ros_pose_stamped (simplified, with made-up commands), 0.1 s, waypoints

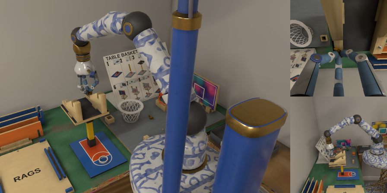R 579 146 1028, -2 -2 -100, 52 85 -3, 2, tips 0 -9 145, 12 7 147, -3 2 144. Base. Camera -461 493 1657, 72 -45 -53, -52 -85 1
pose: {position: {x: 0.5788, y: 0.1464, z: 1.0282}, orientation: {x: -0.272, y: -0.962, z: 0.015, w: 0.008}}
gripper: {position: 0.0017}
thumb: {thumb_x: 0.0000, thumb_y: -0.0090, thumb_z: 0.1450}
index: {index_x: 0.0115, index_y: 0.0069, index_z: 0.1466}
middle: {middle_x: -0.0035, middle_y: 0.0022, middle_z: 0.1444}
base: {forward: 0.0000, left: 0.0000, turn_left: 0.000}

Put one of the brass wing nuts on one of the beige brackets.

pose: {position: {x: 0.5780, y: 0.1412, z: 1.0279}, orientation: {x: -0.501, y: -0.865, z: 0.007, w: 0.004}}
gripper: {position: 0.0000}
thumb: {thumb_x: 0.0000, thumb_y: -0.0009, thumb_z: 0.1405}
index: {index_x: -0.0022, index_y: -0.0011, index_z: 0.1378}
middle: {middle_x: 0.0062, middle_y: -0.0034, middle_z: 0.1376}
base: {forward: -0.0005, left: -0.0001, turn_left: 0.000}
